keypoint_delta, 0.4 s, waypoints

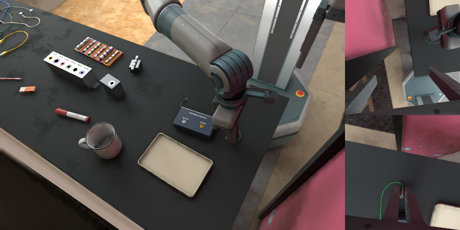R 107 635 331, 11 99 -7, -49 -1 -87, 12. L 291 392 338, 0 100 0, -85 0 53, 128. Camera 661, -9 83 55, 99 11 0

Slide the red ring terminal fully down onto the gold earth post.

R505515497 L500500500500500500500500500
